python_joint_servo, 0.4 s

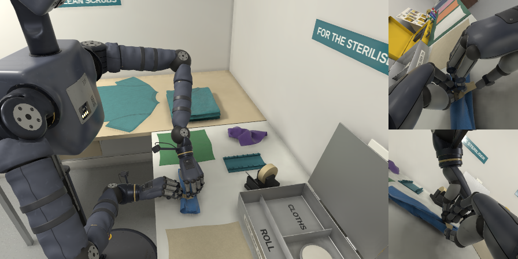R joints 28 29 -105 107 -66 -83 106, 379 -14 888, 72 17 -67, 65 15 74, 18, tips 15 30 124, 21 62 125, 4 63 125, -13 63 122, -27 65 110. L joints 82 27 -130 105 4 -18 78, 425 -3 877, 5 -13 -99, -39 91 -14, 0, tips 14 -45 123, 21 -53 125, 4 -51 124, -13 -47 122, -28 -49 110. Torso joints 812. Base. Camera 496 -663 1611, -6 83 -56, 100 6 -1
right.servo_j([0.489, 0.507, -1.831, 1.872, -1.146, -1.454, 1.848])
right.gripper.move(0.018)
right.move_thumb(0.015, 0.030, 0.124)
right.move_index(0.021, 0.062, 0.125)
right.move_middle(0.004, 0.063, 0.125)
right.move_ring(-0.013, 0.063, 0.122)
right.move_little(-0.027, 0.065, 0.110)
left.servo_j([1.424, 0.469, -2.264, 1.838, 0.079, -0.310, 1.355])
left.gripper.move(0.000)
left.move_thumb(0.014, -0.045, 0.123)
left.move_index(0.021, -0.053, 0.125)
left.move_middle(0.004, -0.051, 0.124)
left.move_ring(-0.013, -0.047, 0.122)
left.move_little(-0.028, -0.049, 0.110)
torso.move(0.812)
base.move(0.000, 0.000, 0.000)

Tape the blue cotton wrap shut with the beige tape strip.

right.servo_j([0.486, 0.510, -1.831, 1.879, -1.145, -1.455, 1.844])
right.gripper.move(0.017)
right.move_middle(0.004, 0.063, 0.126)
left.servo_j([1.422, 0.468, -2.265, 1.836, 0.078, -0.309, 1.355])
left.move_thumb(0.016, -0.050, 0.121)
left.move_index(0.020, -0.049, 0.124)
